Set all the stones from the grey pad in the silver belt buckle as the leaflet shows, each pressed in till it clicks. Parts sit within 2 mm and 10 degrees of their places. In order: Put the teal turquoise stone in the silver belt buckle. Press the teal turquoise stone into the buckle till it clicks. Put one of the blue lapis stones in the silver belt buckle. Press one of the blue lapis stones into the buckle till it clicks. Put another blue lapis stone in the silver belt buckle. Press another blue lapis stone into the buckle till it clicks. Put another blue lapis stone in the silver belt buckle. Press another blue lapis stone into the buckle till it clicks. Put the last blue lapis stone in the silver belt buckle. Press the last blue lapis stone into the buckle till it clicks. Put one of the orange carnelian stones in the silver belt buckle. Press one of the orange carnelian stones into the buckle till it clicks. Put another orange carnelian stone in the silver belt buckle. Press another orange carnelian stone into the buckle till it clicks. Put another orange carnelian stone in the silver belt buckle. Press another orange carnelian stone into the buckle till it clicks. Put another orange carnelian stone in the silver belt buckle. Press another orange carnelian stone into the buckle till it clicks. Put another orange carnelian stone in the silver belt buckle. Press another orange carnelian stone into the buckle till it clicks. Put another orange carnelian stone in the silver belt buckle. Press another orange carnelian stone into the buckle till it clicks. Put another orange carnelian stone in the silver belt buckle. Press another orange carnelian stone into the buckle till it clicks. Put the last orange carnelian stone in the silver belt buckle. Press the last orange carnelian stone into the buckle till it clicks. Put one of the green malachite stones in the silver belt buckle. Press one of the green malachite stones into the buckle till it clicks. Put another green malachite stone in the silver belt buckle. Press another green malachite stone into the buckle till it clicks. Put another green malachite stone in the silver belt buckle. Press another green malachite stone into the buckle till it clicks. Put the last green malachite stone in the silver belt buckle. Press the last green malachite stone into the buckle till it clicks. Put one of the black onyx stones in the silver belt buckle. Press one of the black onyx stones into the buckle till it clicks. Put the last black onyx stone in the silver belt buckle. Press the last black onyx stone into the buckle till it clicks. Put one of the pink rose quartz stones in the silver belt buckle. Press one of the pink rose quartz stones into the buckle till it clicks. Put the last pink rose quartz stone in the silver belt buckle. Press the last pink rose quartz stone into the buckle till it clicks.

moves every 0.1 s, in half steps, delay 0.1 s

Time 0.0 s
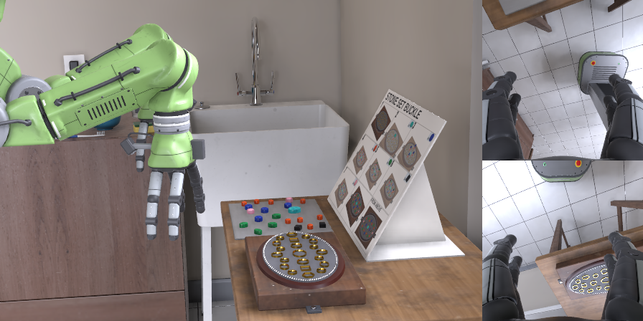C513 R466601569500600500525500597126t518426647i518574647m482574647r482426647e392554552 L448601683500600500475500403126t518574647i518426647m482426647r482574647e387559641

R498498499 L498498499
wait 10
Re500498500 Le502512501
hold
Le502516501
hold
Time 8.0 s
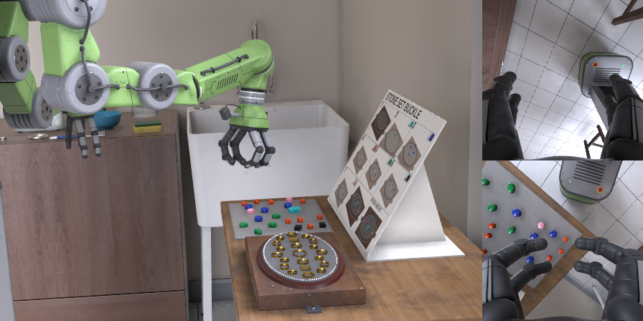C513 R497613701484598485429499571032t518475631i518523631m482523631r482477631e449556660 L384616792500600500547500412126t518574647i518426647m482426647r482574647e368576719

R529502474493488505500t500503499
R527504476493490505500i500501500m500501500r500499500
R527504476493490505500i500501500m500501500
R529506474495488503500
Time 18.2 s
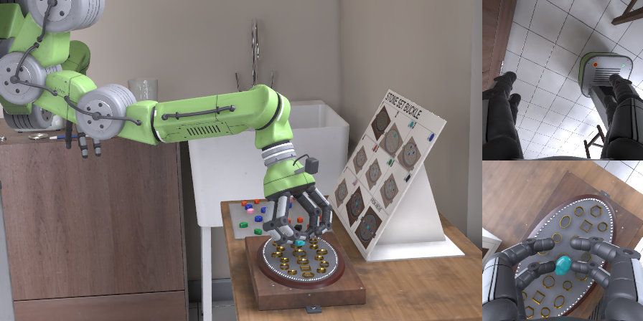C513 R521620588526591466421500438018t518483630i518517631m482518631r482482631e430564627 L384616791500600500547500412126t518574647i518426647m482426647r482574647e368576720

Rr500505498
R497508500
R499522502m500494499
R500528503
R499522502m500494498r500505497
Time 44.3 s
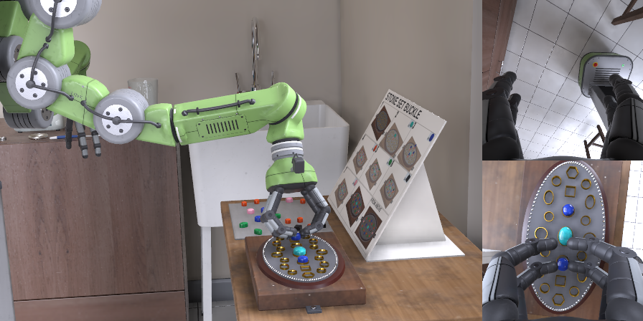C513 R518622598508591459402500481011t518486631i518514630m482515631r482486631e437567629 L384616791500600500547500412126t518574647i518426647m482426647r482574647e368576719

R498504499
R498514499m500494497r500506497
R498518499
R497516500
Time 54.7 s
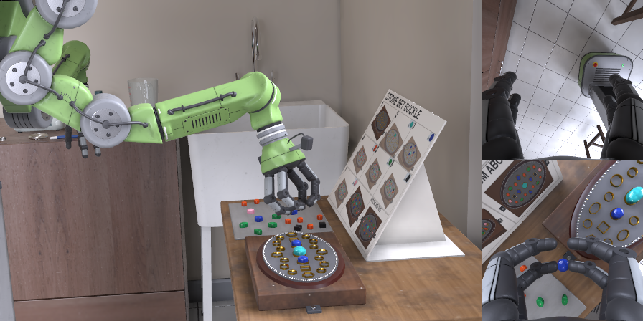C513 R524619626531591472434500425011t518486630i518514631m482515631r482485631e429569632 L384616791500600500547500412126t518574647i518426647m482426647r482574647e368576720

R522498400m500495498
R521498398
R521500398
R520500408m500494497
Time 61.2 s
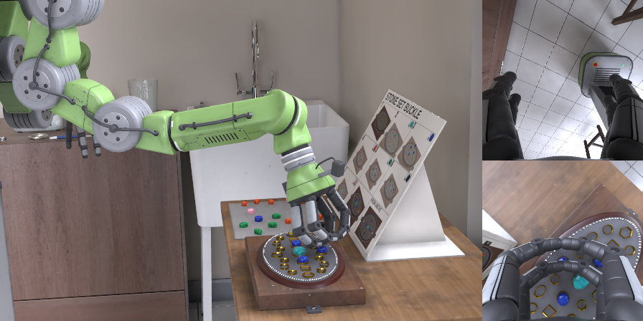C513 R532623589531591472433500425000t518492631i518505631m482506631r482494631e438570625 L384616791500600500547500412126t518574647i518426647m482426647r482574647e368576719

R503522497r500503498
R502530494m500496499
R502534494m500496500
Rm500497500
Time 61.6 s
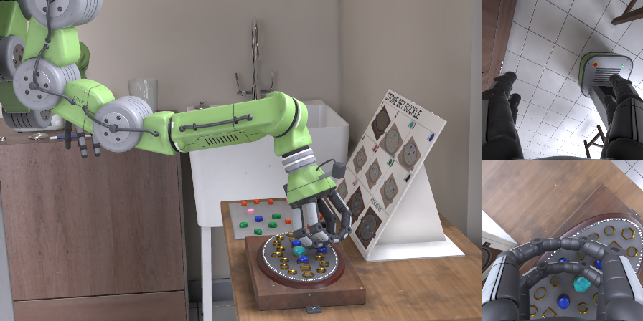C513 R533624589532591472434500425000t518492631i518505631m482507628r482494628e439570625 L383616792500600500547500412126t518574647i518426647m482426647r482574647e368576719

Rm500497501
Rr500502501
hold
R500518497t500500499i500499498m500498502r500500502
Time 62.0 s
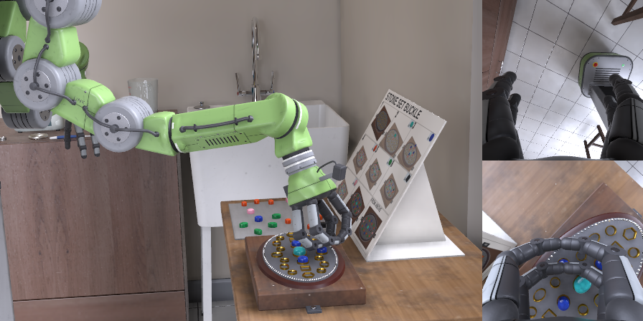C513 R533624589532591472434500425000t518492631i518505631m482507627r482494627e439570625 L384616792500600500547500412126t518574647i518426647m482426647r482574647e368576719

R499502502t500494500i500507500m500506504r500493504
R493488518498504499500t500488500i500515500m500514504r500485504
R483474543498512499500t500487501i500516501m500516503r500483503
R472470570498520499500i500511500m500512501
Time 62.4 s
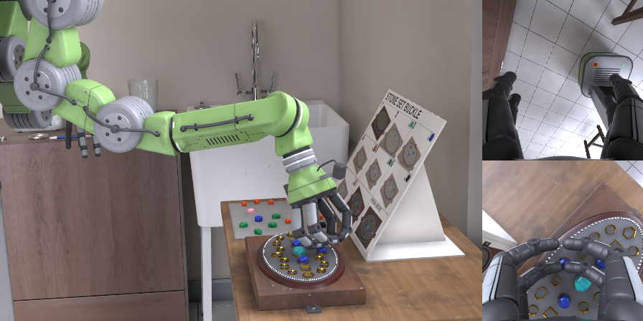C513 R532623591531591472432500427014t518484631i518514630m482515630r482485630e437570626 L385616791500600500547500412126t518574647i518426647m482426647r482574647e368576719

R462478591500530500500t500497500m500505500r500495500
R458490600500534500500m500501500
R458498602500536500500r500501500
R459502601499538502500m500499500
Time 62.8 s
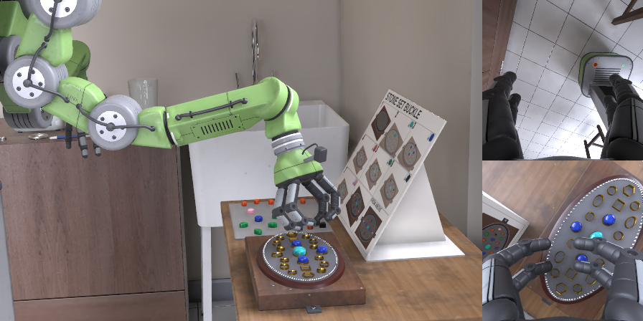C513 R525619610525590465419500442027t518478631i518522630m482523631r482477631e432570631 L384616791500600500547500412126t518574647i518426647m482426647r482574647e368576719

R461500602500538503500
R460500604502538501500i500499500
R458500602502538501500t500501500m500499500r500501500
R457500604502536501500
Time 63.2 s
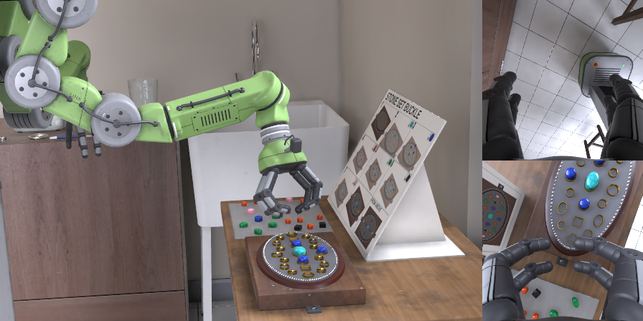C513 R516619631515590460406500465027t518478631i518522630m482522631r482478631e433569636 L384616791500600500547500412126t518574647i518426647m482426647r482574647e368576719

R457500604502536501500
R457506604502538501500
R458514602502538501500
R461526595502538501500
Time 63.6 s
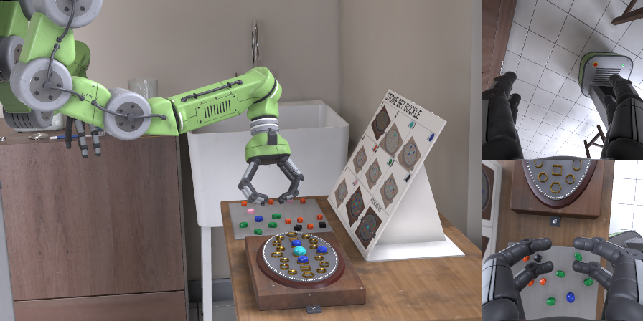C513 R507620652504590457400501491025t518479631i518521630m482521631r482479631e437567644 L384616791500600500547500412126t518574647i518426647m482426647r482574647e368576719

R467536579502538501500
R476542555502534501500
R484540529502526501500
R491528511503516500500
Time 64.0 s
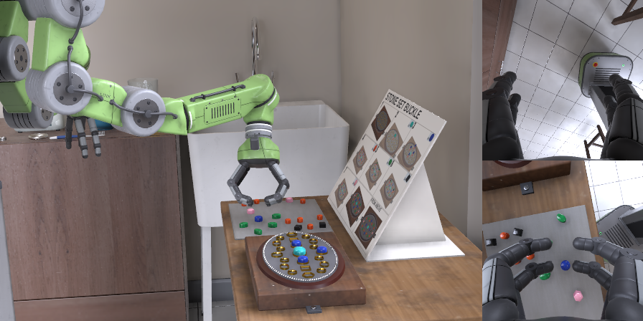C513 R501628667493590457401500515025t518479631i518521630m482521631r482479631e442569650 L384616792500600500547500412126t518574647i518426647m482426647r482574647e368576719

R496514502
hold
hold
hold
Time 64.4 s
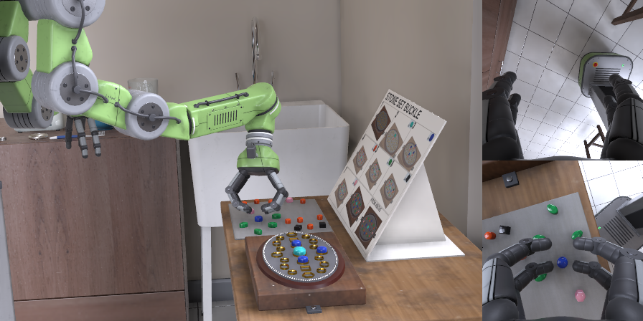C513 R501631667492591458402500520025t518479631i518521630m482521631r482479631e442570650 L384616791500600500547500412126t518574647i518426647m482426647r482574647e368576719

hold
hold
R500500497
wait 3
R500508497
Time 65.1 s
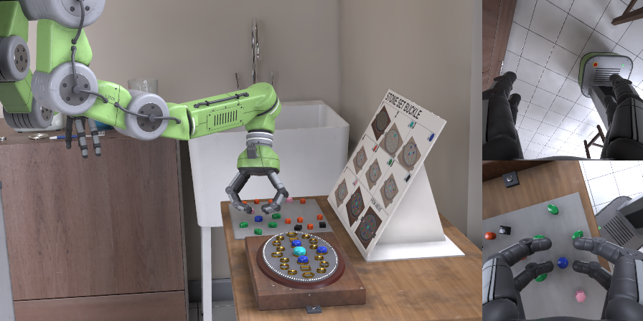C513 R501631667492591459402500520025t518479631i518521630m482521631r482479631e442570650 L384616791500600500547500412126t518574647i518426647m482426647r482574647e368576719

R500518497
R500522497
R500516500
R498510499500500500500
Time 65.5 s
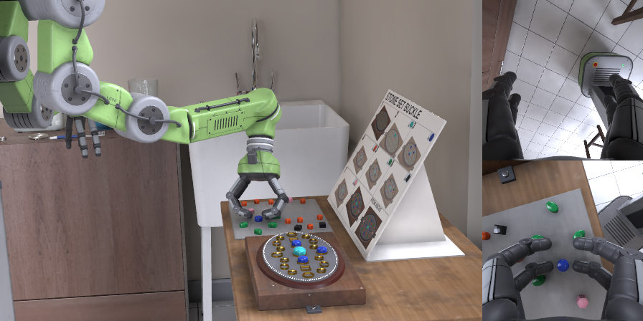C513 R501635667492591458402500520025t518479631i518521630m482521631r482479631e443572650 L384616791500600500547500412126t518574647i518426647m482426647r482574647e368576719

hold
hold
hold
Rt500502499i500497500m500498500r500503500
Rt500504499i500495500m500495500r500505500
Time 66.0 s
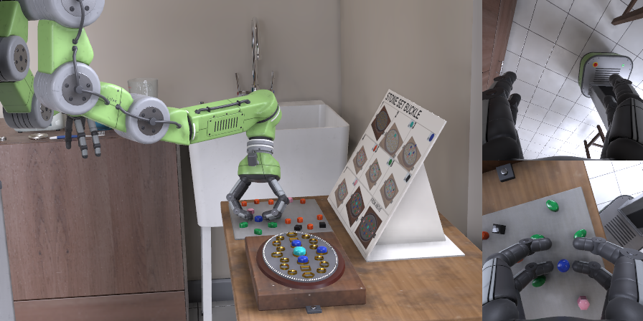C513 R501635667492591459402500520024t518480631i518520630m482521630r482479630e443572650 L384616791500600500547500412126t518574647i518426647m482426647r482574647e368576719

Rt500504500
Rt500503500i500495500m500496500r500504500
Rt500503501m500496501r500504501
Rt500503500r500503501
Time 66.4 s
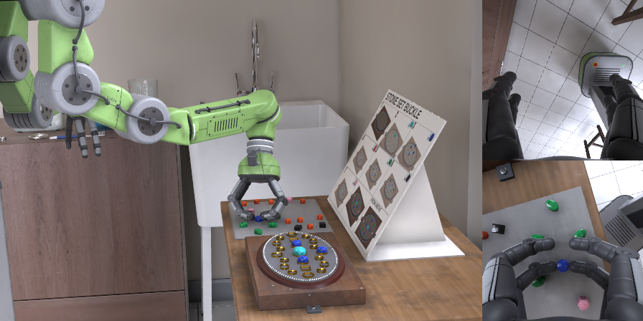C513 R501635667492591459402500520014t518484631i518515630m482516630r482484630e443572650 L384616792500600500547500412126t518574647i518426647m482426647r482574647e368576719

Rt500501498i500496497m500496498r500504498
Rt500504496i500490494m500490494r500510494
R497500497t500505496i500488493m500487492r500513492
R500490497t500504498i500493496m500489494r500511494
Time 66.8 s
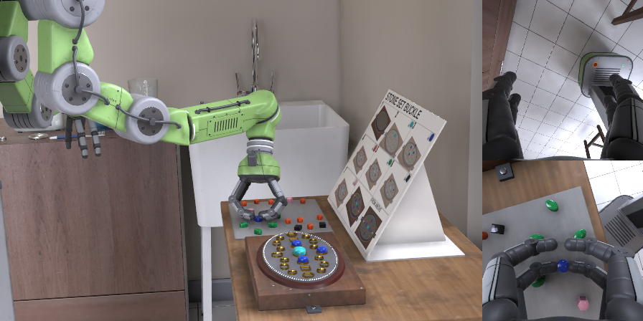C513 R501635667492591459402500520001t518489627i518506625m482514629r482486629e443572650 L384616792500600500547500412126t518574647i518426647m482426647r482574647e368576719

R499478494t500501500i500499500m500491495r500509495
R499462486500504500500t500496504i500510507m500499502r500501502
R499448473500506500500i500510506
R503442446500510500500
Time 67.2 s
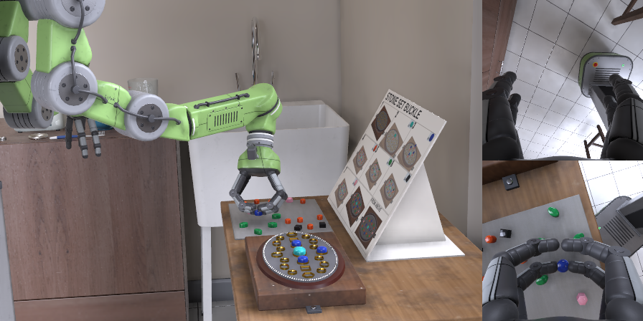C513 R501628665491591459403500522007t518487630i518511629m482515631r482485631e442569648 L384616792500600500547500412126t518574647i518426647m482426647r482574647e368576719

R504446419500512500500i500503501
R505462401499514502500
R505478393499514502500m500497499r500503499
R506490389499514502500e491492467
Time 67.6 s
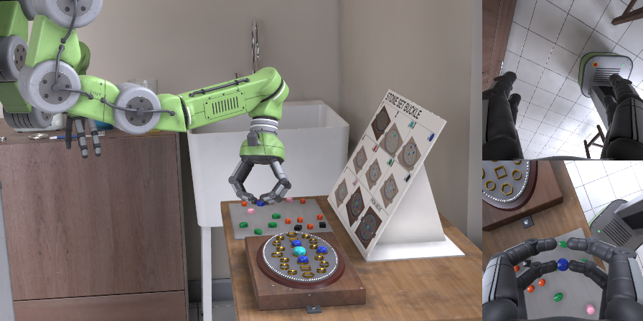C513 R502620646487591461405500531011t518486631i518514630m482515632r482485632e439565641 L384616791500600500547500412126t518574647i518426647m482426647r482574647e368576719

R506496389499514502500e492496468
R507498390497514500500m500497498r500504498e497500472
R506500391497514500500e499504473
R504500390498512499500m500496498e503504474
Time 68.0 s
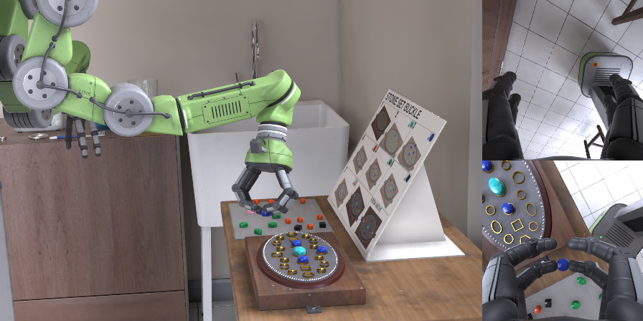C513 R503619624483591462409499541011t518486631i518514630m482515631r482485632e438565635 L384616791500600500547500412126t518574647i518426647m482426647r482574647e368575719

R504500390498512499500r500504498
R504500390498514499500m500496498
R506498391497514500500r500504497
R505500401497514500500
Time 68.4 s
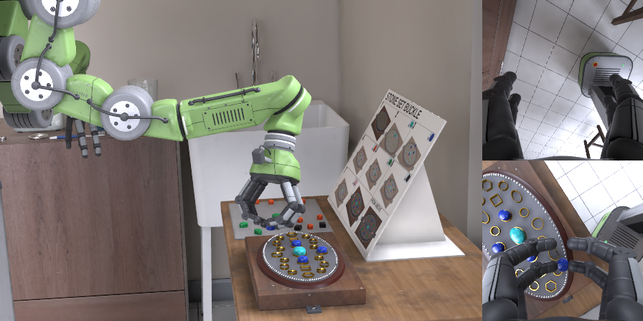C513 R504620602479591464413499549011t518486631i518514630m482515631r482485631e441566629 L384616791500600500547500412126t518574647i518426647m482426647r482574647e368576719

R504504416498512499500m500495497r500505497
R502512440498510499500
R500514462498508499500
R500510482
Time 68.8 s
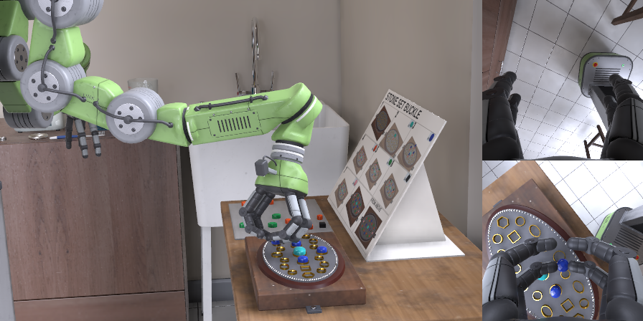C513 R505622588476591465417499556011t518486631i518514630m482515631r482485630e445566625 L384616791500600500547500412126t518574647i518426647m482426647r482574647e368576719

R498502493m500495498
hold
hold
hold
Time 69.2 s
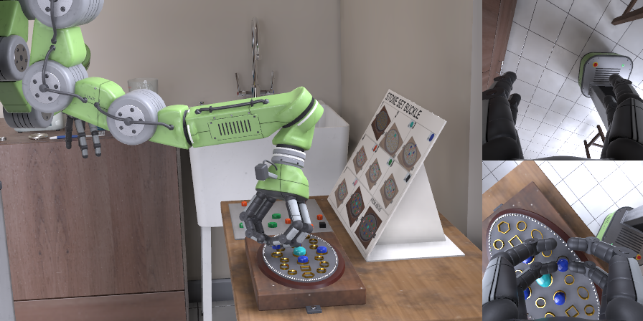C513 R505622588476591465417500556011t518486631i518514630m482515631r482485630e445567625 L384616791500600500547500412126t518574647i518426647m482426647r482574647e368576719

Rm500494497r500506498
R498504499
R498512499
R498516499
R497516500
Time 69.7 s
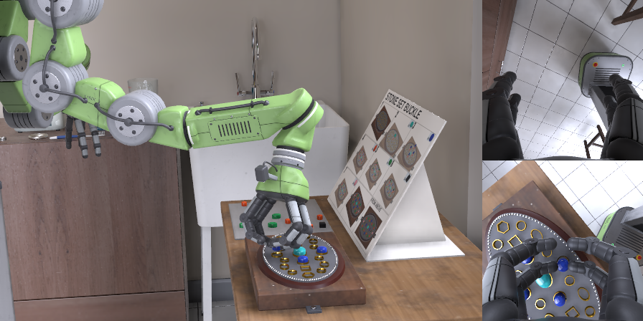C513 R505624587476591465417500556011t518486631i518514630m482515631r482486631e445568625 L384616791500600500547500412126t518574647i518426647m482426647r482574647e368576719

R498510499
Rm500493497
Rr500506498
hold
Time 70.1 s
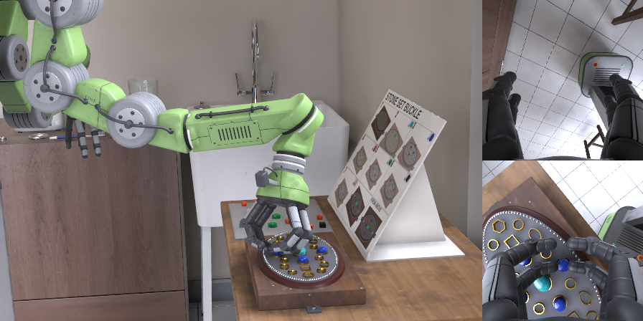C513 R505625587477591465417500556011t518486631i518514630m482515630r482486630e445568625 L384616791500600500547500412126t518574647i518426647m482426647r482574647e368576719

hold
Rt500494500i500506500m500500498r500499498
Rt500493500i500508500m500503498r500496498
Rm500504499r500495499
Rm500504500r500495500
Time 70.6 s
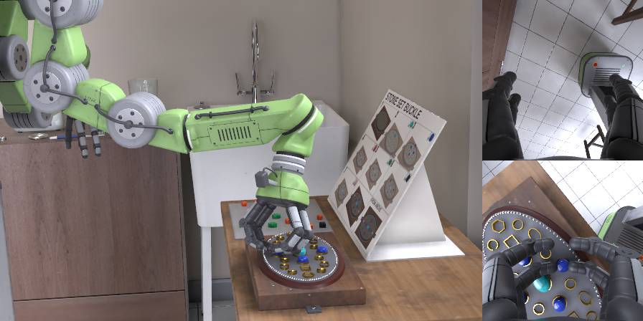C513 R505626587476591465417500556023t518480631i518519630m482516629r482484629e445568625 L384616791500600500547500412126t518574647i518426647m482426647r482574647e368576719

Rm500504501r500496501
R497498500m500503501r500497501
Rm500502501r500498501
Rm500502501r500499501
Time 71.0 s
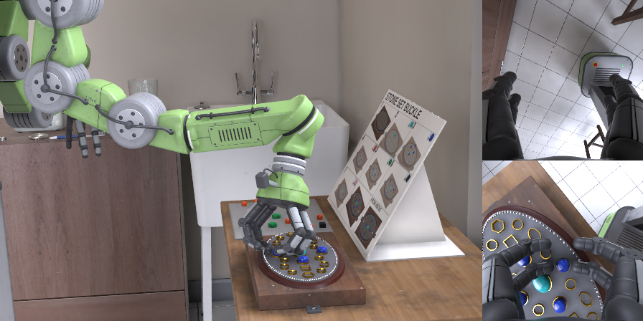C513 R505626587476591465417500556026t518479631i518521630m482520629r482479630e445568625 L384616791500600500547500412126t518574647i518426647m482426647r482574647e368576719

R498494499m500501501
R498488499
R498482499
R497480500
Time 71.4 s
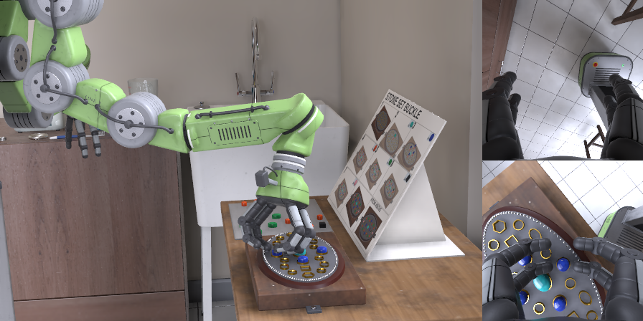C513 R505624587476591465417500556026t518479631i518521630m482522630r482478630e445568625 L384616791500600500547500412126t518574647i518426647m482426647r482574647e368576719

R497484500
R497492500
hold
hold
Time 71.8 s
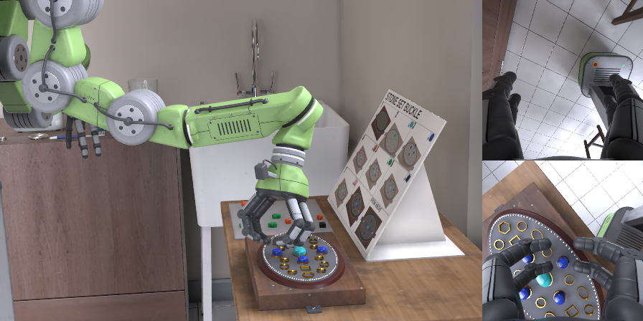C513 R505622587476591465417500556026t518479631i518521630m482522630r482478630e445567625 L384616791500600500547500412126t518574647i518426647m482426647r482574647e368576719

Rt500505500i500495500m500495500r500505500
hold
Rt500504500i500495500m500495500r500505500
Rt500503500i500495500m500495500r500505500
Ri500495500m500495500r500505500
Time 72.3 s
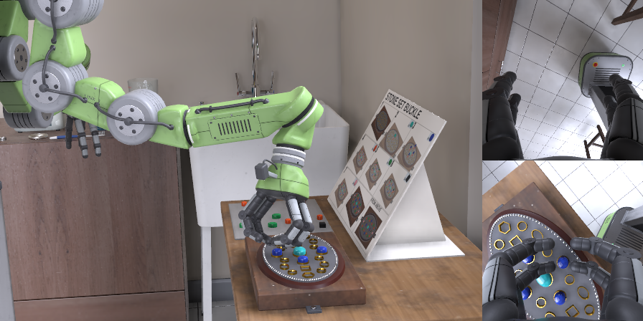C513 R505622587476591465417500556016t518484631i518516630m482517630r482483630e445567625 L384616791500600500547500412126t518574647i518426647m482426647r482574647e368576719

Rt500503500i500495500m500495500r500505500
Rt500503500i500495500m500495500r500505500
Rt500504500i500495500m500495500r500505500
Rt500504500i500495500m500495500r500505500
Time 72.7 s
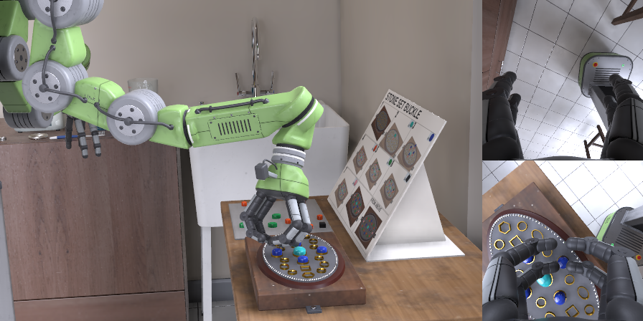C513 R505622587476591465417500556007t518487631i518511630m482511631r482489631e445567625 L384616791500600500547500412126t518574647i518426647m482426647r482574647e368576719

Rt500504500i500495500m500495500r500505500
Rt500504500i500496500m500496500r500505500
Rt500504500m500497500
R497500497i500500499m500499499r500501499
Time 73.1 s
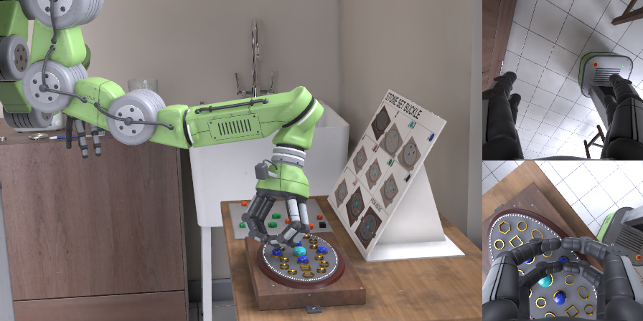C513 R505622587476591465417500556000t518492631i518506631m482507632r482494632e445567625 L384616791500600500547500412126t518574647i518426647m482426647r482574647e368576719

Rt500502498i500496498m500495497r500505497
Rt500502498i500495498
hold
R497500500m500495498
Ri500496498
hold
R498500499t500501499r500504498
R498506499i500497498m500496498
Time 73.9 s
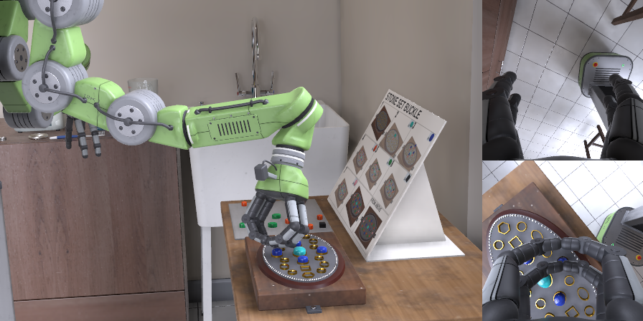C513 R505622587476591465417500556000t518493631i518505631m482506631r482494631e445567625 L384616791500600500547500412126t518574647i518426647m482426647r482574647e368576719

R497514497
R495522496
R492530494m500496498r500503498
R492532494m500497499
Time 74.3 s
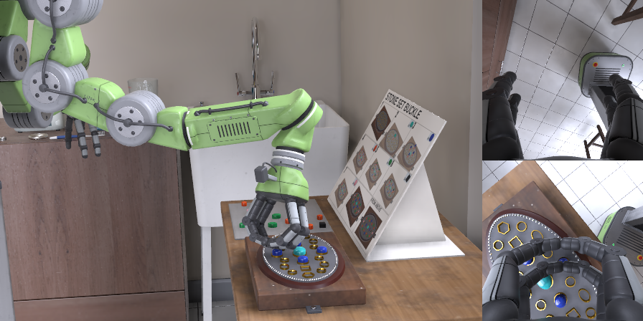C513 R505624587477591465417501556000t518492631i518505630m482506629r482494629e444568624 L384616792500600500547500412126t518574647i518426647m482426647r482574647e368575719

hold
hold
Rr500503502
hold
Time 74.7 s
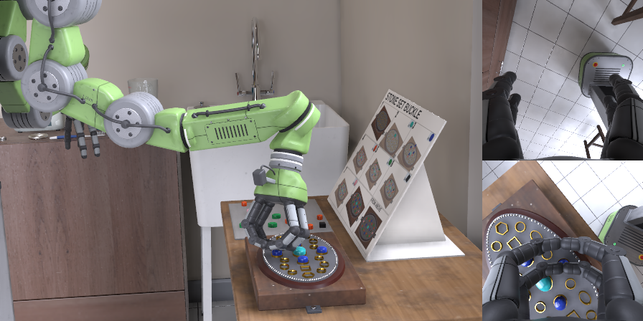C513 R505624587478591465417502556000t518492631i518505630m482507627r482494627e444568624 L384617792500600500547500412126t518574647i518426647m482426647r482574647e368576719

R494516498t500500499i500499499m500498503r500501503
R496502502t500495499i500506499m500504503r500495503
R499488517498498506500t500490500i500513500m500511503r500488503
R504474542499492504500t500490501i500514501m500514503r500486503
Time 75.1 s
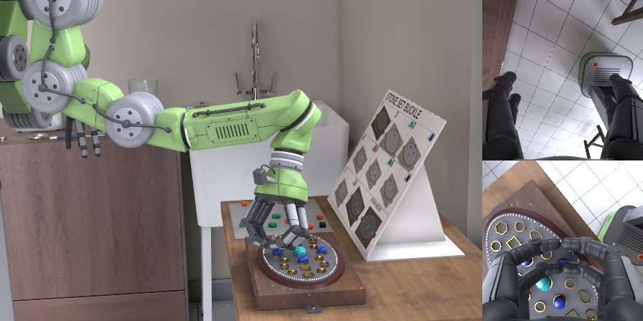C513 R505624588477591465417500556006t518487630i518510630m482510629r482490629e444568625 L384616791500600500547500412126t518574647i518426647m482426647r482574647e368576719

R513468570499486502500
R516478591500480500500t500498500m500505501r500495501
R518492602500476500500i500501500m500501500r500499500
R521498604500474500500
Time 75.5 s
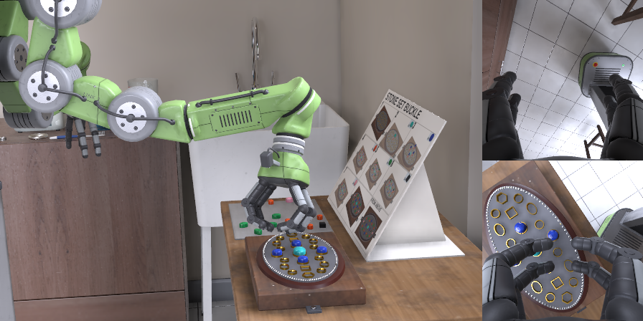C513 R509619605481591462410500544022t518481631i518519631m482520631r482480631e443566630 L384616791500600500547500412126t518574647i518426647m482426647r482574647e368576719

R522500603500474500500r500501500
R523500601502474501500m500499500
R522500603503474500500r500501500
R522500603503474500500
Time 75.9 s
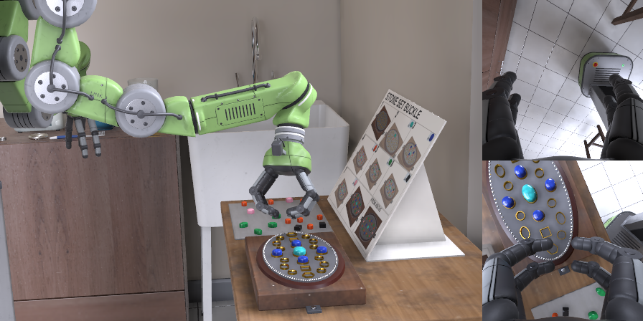C513 R514619626488590459404500526022t518481631i518519631m482519631r482481631e446565637 L384616791500600500547500412126t518574647i518426647m482426647r482574647e368576719

R520500602501472498500
R522498603501472498500
R522498603501474498500
R524498604503474500500
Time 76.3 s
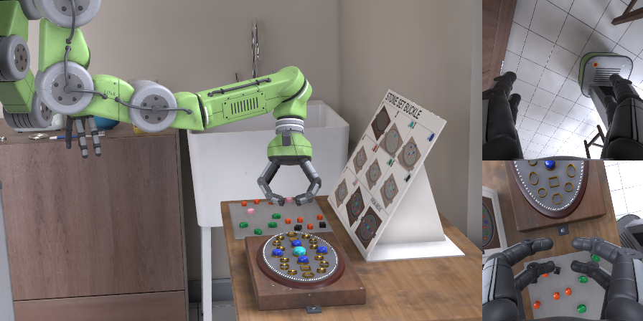C513 R519619648497590457400500507022t518481631i518519631m482519631r482481631e450564645 L384616791500600500547500412126t518574647i518426647m482426647r482574647e368576719

R522500603503474500500
R524498604503474500500
R522500603501474498500
R522500603501472498500
